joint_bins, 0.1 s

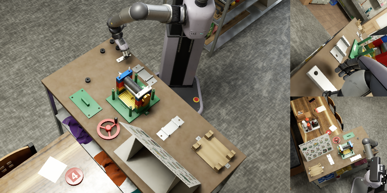R joints 139 36 -81 123 -110 75 -1, 146 -416 43, 2 -2 -100, 82 58 0, 44, tips 13 11 104, 17 68 106, 3 67 105, -11 68 102. Torso joints 764. Base. Camera 1484 -454 1646, -54 8 -84, 5 100 6

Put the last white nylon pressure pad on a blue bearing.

127 133 132 126 130 125 126 139 128 128 128 128 128 128 128 128 128 128 128 128 128 128 128 128
